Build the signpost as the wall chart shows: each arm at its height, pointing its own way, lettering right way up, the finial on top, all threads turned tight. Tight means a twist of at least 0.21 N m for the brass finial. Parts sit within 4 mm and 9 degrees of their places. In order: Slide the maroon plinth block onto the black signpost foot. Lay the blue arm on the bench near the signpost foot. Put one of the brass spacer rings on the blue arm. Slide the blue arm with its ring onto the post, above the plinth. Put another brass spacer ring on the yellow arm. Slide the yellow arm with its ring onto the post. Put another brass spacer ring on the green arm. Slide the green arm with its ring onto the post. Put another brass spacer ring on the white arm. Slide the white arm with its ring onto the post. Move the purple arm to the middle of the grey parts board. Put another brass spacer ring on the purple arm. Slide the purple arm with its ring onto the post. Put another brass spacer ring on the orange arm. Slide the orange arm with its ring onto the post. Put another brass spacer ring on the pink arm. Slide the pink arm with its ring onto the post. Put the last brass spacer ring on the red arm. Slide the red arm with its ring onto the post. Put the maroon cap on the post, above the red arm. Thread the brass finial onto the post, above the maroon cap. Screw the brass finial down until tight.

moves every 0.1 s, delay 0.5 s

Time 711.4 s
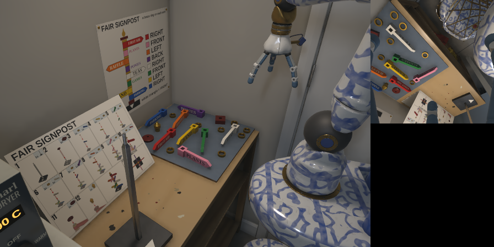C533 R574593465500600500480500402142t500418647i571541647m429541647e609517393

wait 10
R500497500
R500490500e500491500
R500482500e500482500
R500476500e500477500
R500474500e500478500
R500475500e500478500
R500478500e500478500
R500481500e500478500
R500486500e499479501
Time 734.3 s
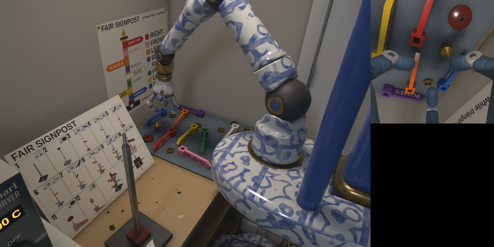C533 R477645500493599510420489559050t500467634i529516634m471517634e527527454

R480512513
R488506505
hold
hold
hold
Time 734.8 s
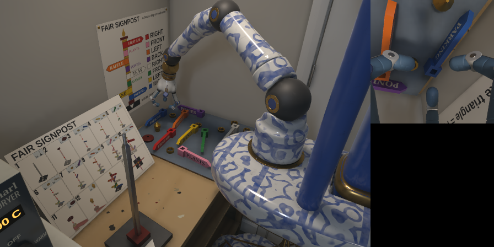C533 R473655525483598511416480551050t500467634i529516634m471517634e530546471

Rt500508501i493496503m507496503
Rt500514501
Ri493496503m507496503
Rt500506502i492496503m507495503
Ri492496503m508495503
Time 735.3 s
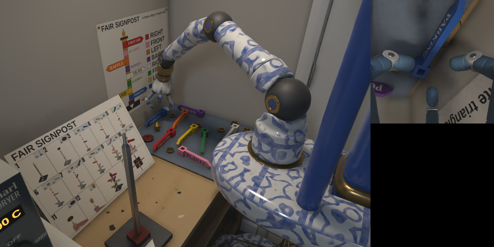C533 R467658529481598512416478550050t500467634i529516634m471517634e526553472

Rt500500501i492496502m508495502
Ri492495502m508496502
Ri494496502m506497502
Rt500499501i498498503m503498503
Rt500498503i501501504m499500504
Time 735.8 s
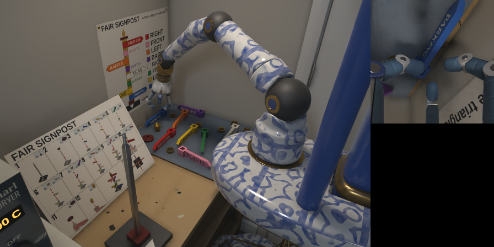C533 R467658529481598512416478550028t500480636i520511639m480511638e526553472

Rt500497504i503502504m497502504
Rt500497504i503502503m497502503
R499501501t500496504
R495505505t500496504
R490512509t500496503
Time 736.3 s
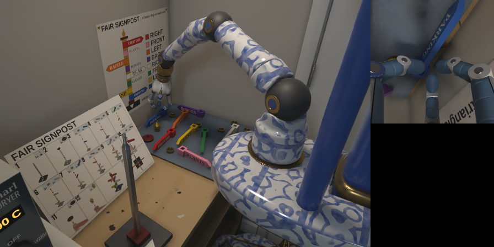C533 R467658529481598512416478550015t500480637i511506642m488507642e526553472

R491520508500500501500t500495503
R495525504t500497502
R500523501
R502517499
R502509499
R501503499
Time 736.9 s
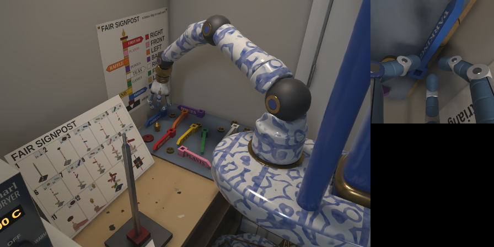C533 R465660531481598511416478550025t500473645i515509647m485508646e525557473

Rm499500501
hold
R500498500
R500491500
R501482500
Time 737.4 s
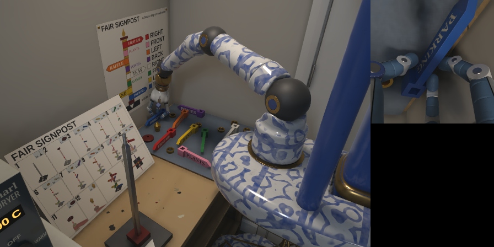C533 R464670531480597511417477550027t500470647i515509647m485509646e524565475

R501473500m501500499
R500469500
R500473500e505485499
R500481500
hold
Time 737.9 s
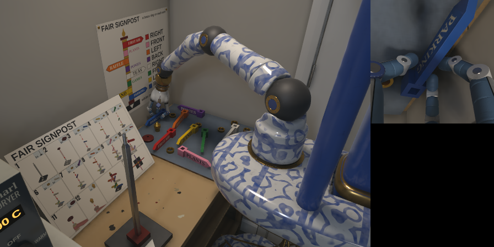C533 R464669531480597512417477550028t500470647i515509647m484509647e524564474

R500497500
hold
hold
R500509501500501500500
R500520502500502500500
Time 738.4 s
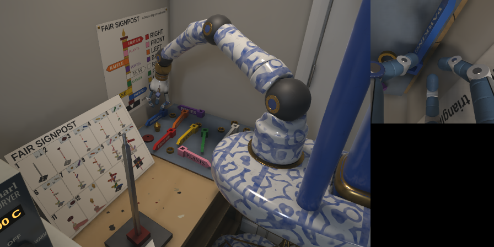C533 R465656531480597512417477550027t500470647i515509647m486509646e526555473

R500529501
R500531500500501500500
R501525499
R503517498
R503508498
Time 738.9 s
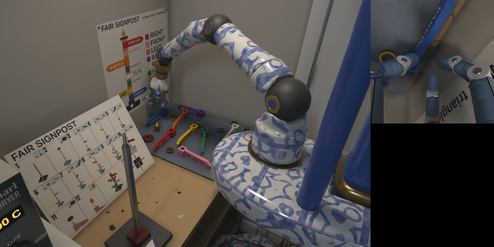C533 R465658532481597512417477551027t500470647i515509647m486509646e525557474

R501502500
Rm499499501
hold
R500498500
R500491500
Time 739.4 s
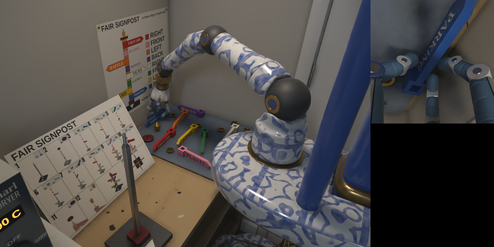C533 R465670532481597512418478552027t500470647i515509647m486509646e524564475

R500483500
R500474500
R500469500
R501473499
R501481500
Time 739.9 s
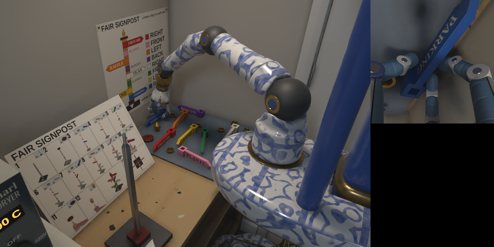C533 R465670532481597512418477552027t500470647i515509647m485508647e524564475

R500490501
hold
hold
hold
R498509498500502500500
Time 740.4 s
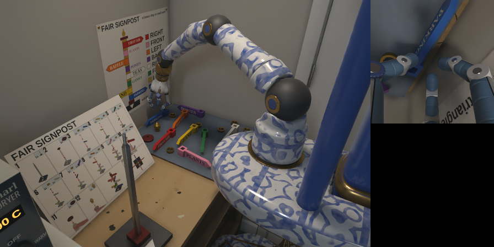C533 R465657531481597512418477552027t500470647i515509647m485508647e526555473

R496519497500503500500
R496528497
R498531499500501500500
R501526498
R503517498
R502508498
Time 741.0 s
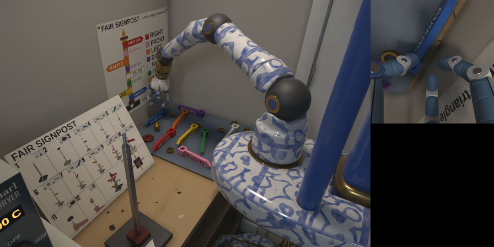C533 R465657531481597512418477553027t500470647i515509647m485508647e526555473

hold
R500500500
hold
hold
hold
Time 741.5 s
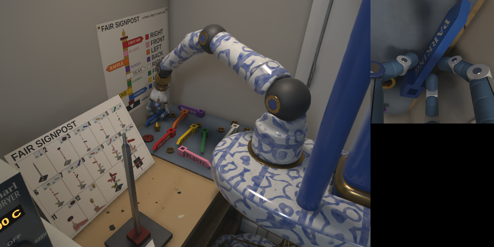C533 R465670530481597512419478555027t500470647i515509647m485508647e523563474

Rt500513501
hold
Rt500515500
Rt500509499
Rt500512497m500500499
Rt500515495i500498499m501499498
Rt500517493i500496499
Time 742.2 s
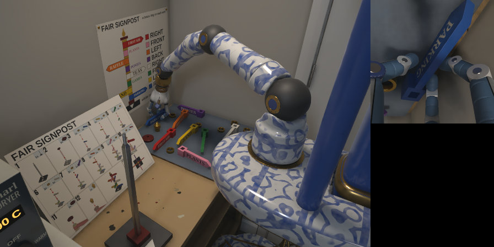C533 R465671530481597512419478555026t500473647i515509647m485508647e523563474

Rt500516492i499492499m501495498
Rt500514491i499489498m501490498
Rt500513490i498485497m501486497
hold
hold
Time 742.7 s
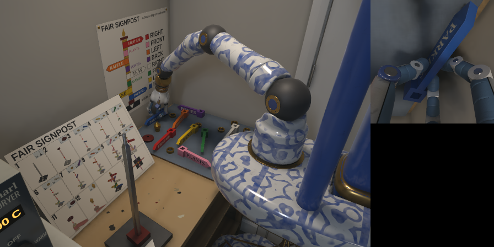C533 R465671530481597512419478555018t500488648i515512647m485512647e523563474

R501488499
R504477498
R513472492
R523472484
R529472471500498499500
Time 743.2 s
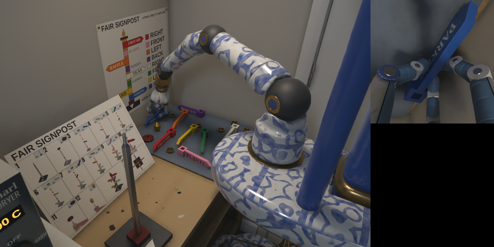C533 R465671530481597512419478555017t500487646i515509647m485510646e523563474

R532471459499495499500
R529471449499492499500
R523472443499489500500
R515475438499483499500
R508479435499477499500
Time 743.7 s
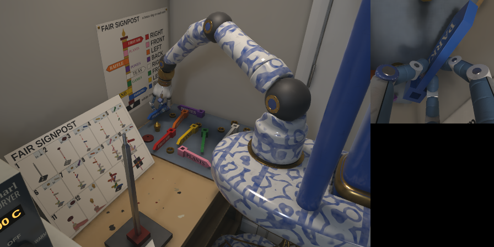C533 R470660527481597513419477555017t500487646i515509647m485509646e527551472

R500486433498471499500
R495492432498466499500
R492499432499461499500
R490504433499457500500e503500502
R490509435499454500500e498507509
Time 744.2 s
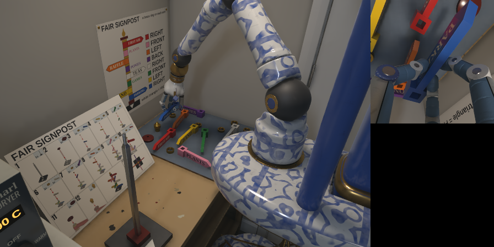C533 R483646501479597510411477540017t500487646i515509647m485509646e539525459

R491512439499453500500e492512511
R493515442499453499500e486516511
R495517446499453499500e482519511
R497518450499454500500e478521511
R499519453499454500500e475522509
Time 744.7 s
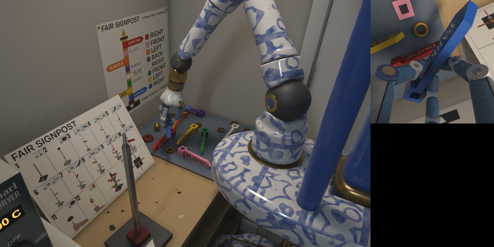C533 R482643465478598496405478480017t500487646i515509647m485509646e543517453

R502520457499454500500e474523506
R505520460499455500500e473523503
R507518464499458500500e474522501
R507515469500462500500e476520498
R506512478500471500500e482515497
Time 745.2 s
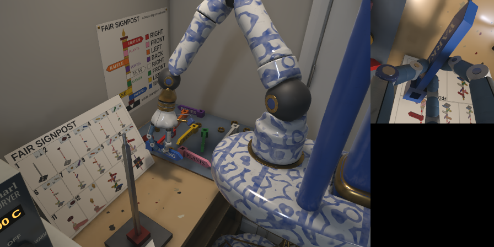C533 R479651436490598481452478415017t500487646i515509647m485509646e534525457

R504508487500481500500
R502503494500491500500
hold
hold
hold
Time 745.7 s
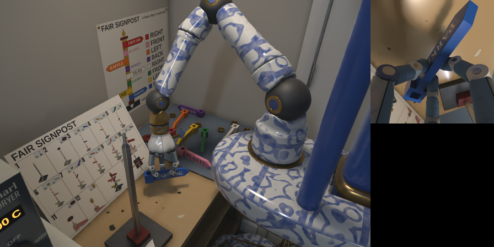C533 R483661414508597479532478408017t500487646i515509647m485509646e519538458

R501507500505500502500
R501513499510500504500
R501517498510500505500
R501518499507500504500
R501515500504500502500
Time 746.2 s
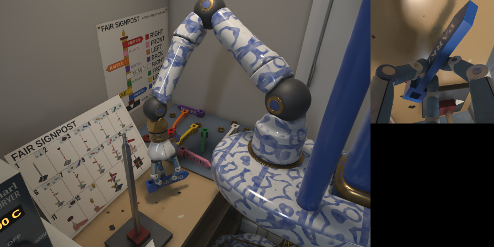C533 R484663412510597480543477412017t500487646i515509647m485509646e518539457

R500511500
R500506501
hold
hold
hold
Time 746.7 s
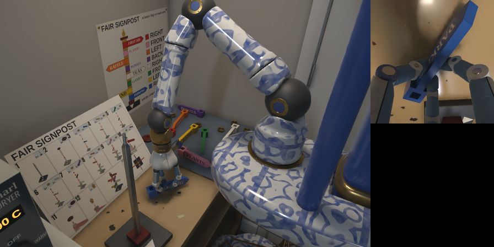C533 R484671412504600492544491411017t500487646i515509647m485509646e509536445

Rt500487499i500499499m500499501
Rt500490496m500498501
Rt500490496i499500498
Rt500486499i500501499
Rt500492503i500501501m500501500
hold
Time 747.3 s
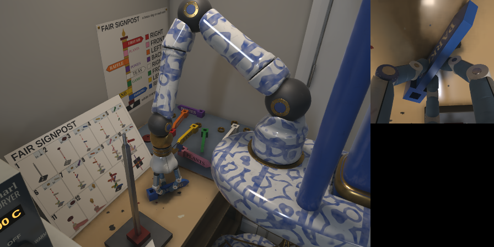C533 R484673412504600493544492410017t500487646i515509647m485509646e506537443

Rt500502503
Rt500501501
Rt500500501
Rt500499500
hold
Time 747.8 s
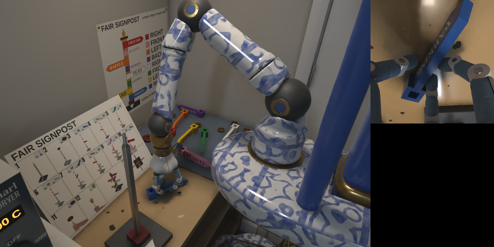C533 R484673412504600493544492410028t500468644i515508646m485508647e506537443

Rt500499500
R501498499t500503498i503502492m497502492
R501487498t500504491i512507486m489507486
R501474498500502500500t500499488i513507488m487507488
R500464501500507500500m490506493
R499460506500513500500t500498494i505503498
R496467515500521500500
R494477525500530500500t500499499
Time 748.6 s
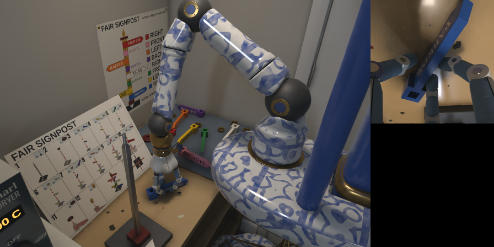C533 R484673412504600493544492410028t500469646i515509645m485509645e506537443

R491482534501539500500t500498501
R491482541501545499500t500499500
R491483545501548499500
R492485548501548500500
R492489550501548500500
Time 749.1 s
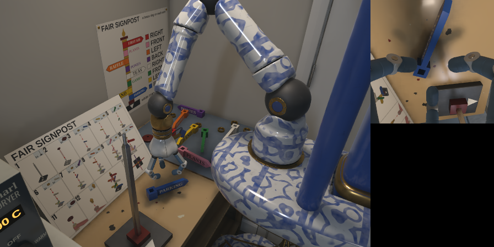C533 R484656414502600493526493404046t500470633i527516633m473516633e519525444

R493492552501548499500
R494495555501548499500
R495497557501548499500e501507510
R497500560501548499500e498511513
R499503563501548499500
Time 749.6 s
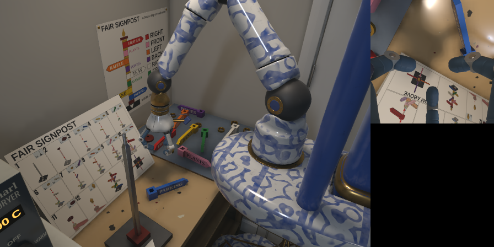C533 R479647436498600495449495414047t500468633i527516633m473516633e528519445

R501507565501548499500
R504510568501547499500
R506513570500546499500
R508516570500545499500
R511518569501542499500
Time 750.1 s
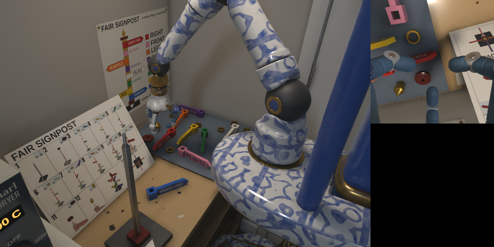C533 R475645465497600499401497485047t500468633i527516633m473516633e530522450

R514519567501540500500
R517518563501537500500
R518516557501533500500
R514513543501525500500
R510509528501517500500
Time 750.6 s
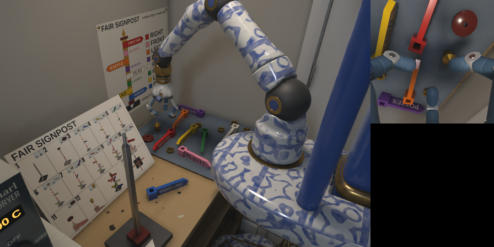C533 R477651504500600499430500571047t500468633i527516633m473516633e524540464

R505504514501508500500
R502501505
hold
hold
R496510502
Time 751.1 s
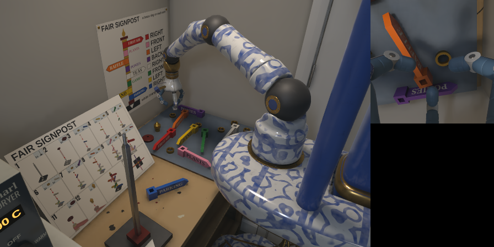C533 R484659531500600499478501598047t500468633i527516633m473516633e525557473

R493520505
R494531505
R496536503
R498532501
R499522501
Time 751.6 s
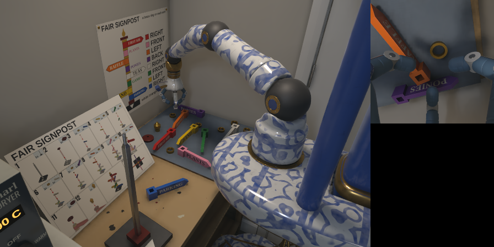C533 R486660535500600500485500599047t500468633i527516633m473516633e525562475

R500511501
hold
hold
Rt500502500i498499500m502499500
Rt500507500i493496500m507496500
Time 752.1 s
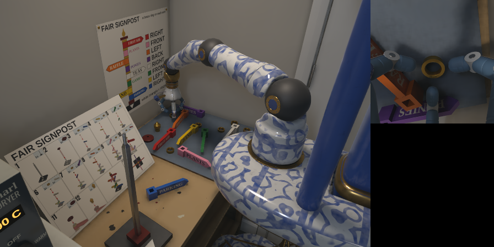C533 R483675537501600499485501599047t500468633i527516633m473516633e523576476

Rt500511500i490494500m510494500
Rt500507500i490495500m509494500
Rt500504500i496498500m504497500
Rt500499499i499499499m501499499
Rt500502498i496497497m505498497
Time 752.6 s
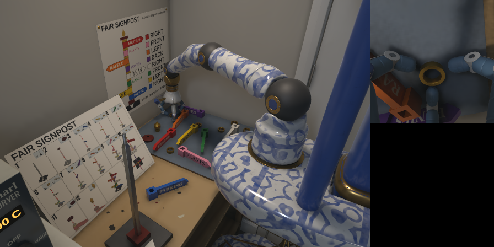C533 R483677537500600500485500599045t500469633i526515633m474515633e523578476

Rt500505497i492495495m508496495
R500498499t500506497i491495495m509495495
R501488499
R502478497m507496495
R508473489t500505497
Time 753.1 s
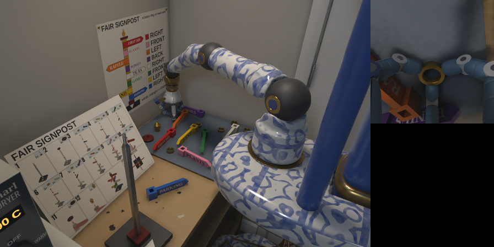C533 R483677537500600500485500599029t500477633i519511633m481511633e523578476

R514473479
R516476466
R512481455499499500500e507446483
R503486443499498500500e502452478
R495490436499497499500e495459473
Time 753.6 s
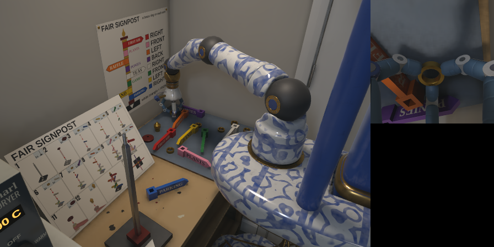C533 R485670535500600500485500599027t500477632i518510632m482510632e524568475

R490493432499497499500
R488494432499497499500
R489495432499496499500
R490496432499496500500
R491497432499496500500
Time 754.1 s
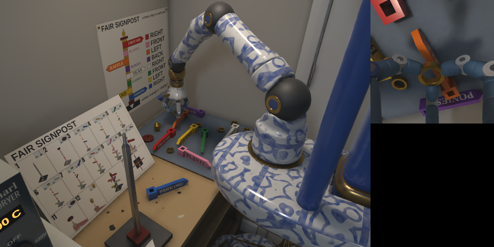C533 R489662514499600501483499599027t500478632i518510632m482510632e526545468

R492497432499495500500
R493498432499495499500
R493500432499495499500
R491501433499494500500
R490503433500494500500
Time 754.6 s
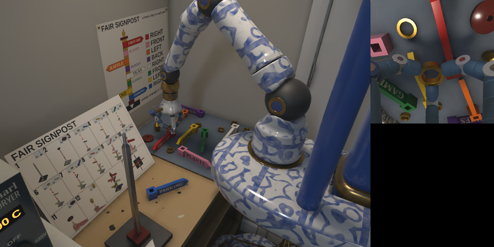C533 R485659478500600501477499597027t500478632i518510632m482510632e520530451

R488504433500494500500i493495495m507495496
R486506434499494500500
R485507440499494500500
R485507447499495500500
R488505460499496500500
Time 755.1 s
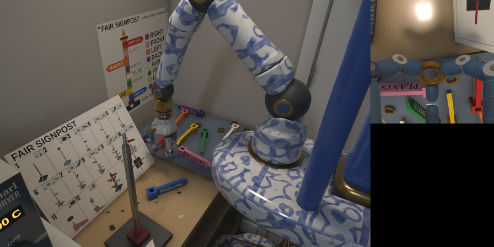C533 R481659443500600500467500594027t500478632i518510632m482510632e513523432

R492503473
R496501487500498500500
R498500496500499500500
hold
R500500501
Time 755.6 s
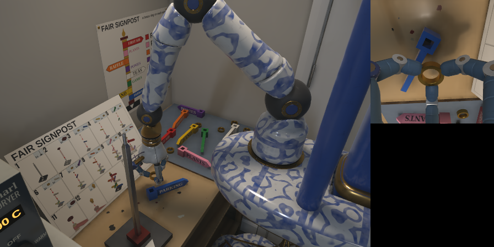C533 R474662410500600500457500590027t500477632i518510632m482510632e504525408

hold
hold
R500510503
R499519505
R499522505
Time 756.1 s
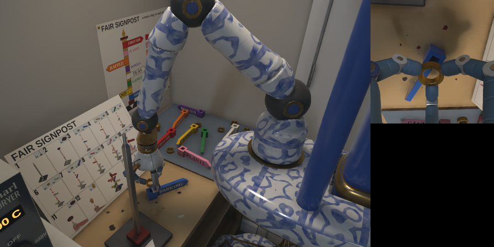C533 R473663407500600500456500590027t500477632i518510632m482510632e504525406

R500518502
R501511500
R500504500
hold
hold
R500500500t500502499i496497498m503497498
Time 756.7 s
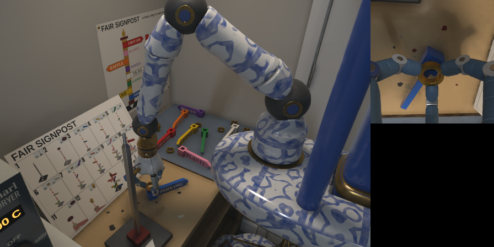C533 R472669408500600500456500590027t500477632i518510632m482510632e500530407

Rt500499500i499500500m501500500
Ri501500500m499501500
R500498500t500499500i502501500m499501500
R500488500501500499500t500498500i502501500m498501500
R499479501502500497500t500497500i502501500m498501500
